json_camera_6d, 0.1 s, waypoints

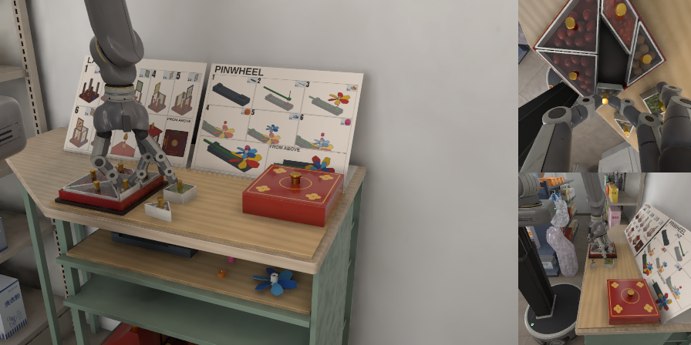R -297 10 1053, -5 93 35, 90 -11 42, 9, tips 0 -16 176, 30 95 176, 0 16 178, -30 99 175. Camera 480, 0 -93 -37
{"arm": {"position": [-0.297, 0.010, 1.053], "rotation": [-0.429, -0.339, 0.837, 0.902, -0.113, 0.417], "gripper": 0.009, "thumb": [0.000, -0.016, 0.176], "index": [0.030, 0.095, 0.176], "middle": [0.000, 0.016, 0.178], "ring": [-0.030, 0.099, 0.175]}}

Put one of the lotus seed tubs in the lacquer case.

{"arm": {"position": [-0.297, 0.018, 1.054], "rotation": [-0.430, -0.339, 0.837, 0.902, -0.114, 0.417], "gripper": 0.000, "thumb": [0.000, -0.008, 0.173], "index": [0.030, 0.095, 0.176], "middle": [0.000, 0.004, 0.173], "ring": [-0.030, 0.099, 0.175]}}
